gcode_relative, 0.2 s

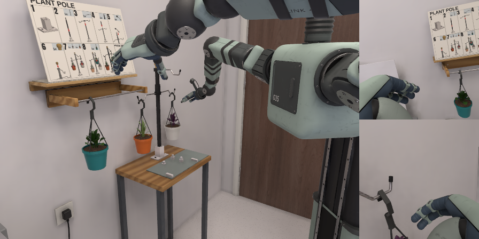R 301 -813 1048, 80 -28 -53, -33 -94 1, 36, tips 13 15 104, 20 63 105, 5 64 105, -8 34 55. L 493 62 1289, -4 -70 -72, -92 30 -24, 81, tips 13 10 103, 18 -89 104, 3 -89 105, -11 -90 102. Base. Camera 472 656 1333, -10 -96 -26, -99 10 -1

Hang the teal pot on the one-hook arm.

T1 G91 G1 X-10.5 Y43.1 Z6.8 A0.2 B0.0 C0.7 S36.3
T2 G91 G1 X0.0 Y0.3 Z0.0
